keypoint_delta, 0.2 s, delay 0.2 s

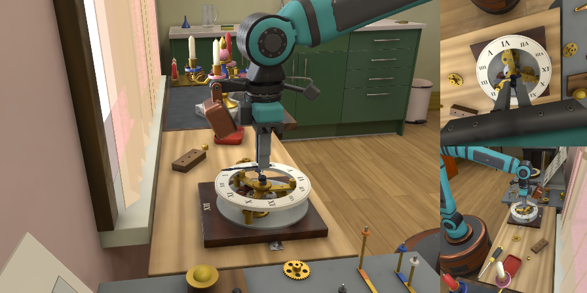R 73 300 636, 0 100 0, 11 0 -99, 14. Camera 417, -1 39 92, 100 3 0

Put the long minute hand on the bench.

R443483451510499485489499515
